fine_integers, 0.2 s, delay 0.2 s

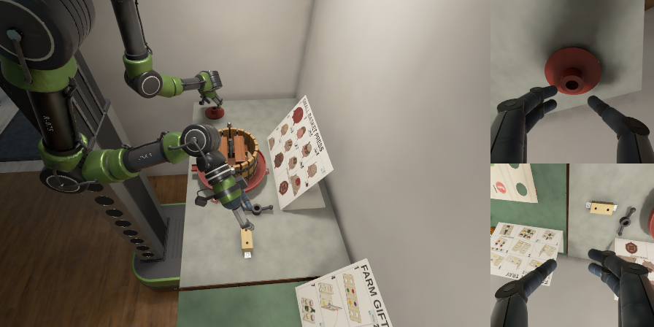R 378 -327 342, 40 -14 -91, -13 97 -21, 46, tips 0 -32 146, 12 32 147, -12 31 146. L 270 506 69, 20 31 -93, -85 53 0, 45, tips 0 32 145, 12 -30 147, -12 -30 146. Base. Camera 342 -641 950, 6 63 -78, 100 -8 1
37821,-32705,34250,-2374,27261,-2499,4638,0,-3210,14567,1151,3159,14668,-1151,3117,14628,27002,50645,6861,-13537,24442,2566,4478,0,3165,14535,1152,-3023,14664,-1151,-3023,14643,0,0,0

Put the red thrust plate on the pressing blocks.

37824,-32695,34253,-2372,27262,-2489,4653,0,-3208,14571,1151,3177,14669,-1151,3073,14625,26788,50258,4037,-13641,24397,2589,5611,0,3710,14535,1151,-3568,14664,-1152,-3568,14642,8,7,1
